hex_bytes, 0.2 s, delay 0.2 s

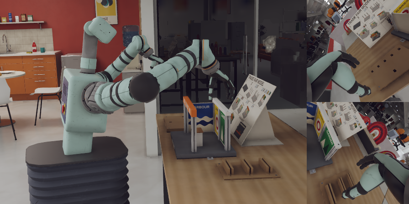R 236 280 1421, -2 100 -1, 88 2 47, 70, tips 12 -2 105, 18 81 105, 3 80 105. L 21 280 2123, 0 100 0, -100 0 -9, 61, tips 9 -3 104, 18 -77 105, 3 -77 105. Base. Camera 1413, -1 20 98, 100 3 0

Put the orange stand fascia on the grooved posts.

7FE7FB8037F87EE7F921D8008008008008008008008008008008008008008008003D7800800800800800800800800800800800800
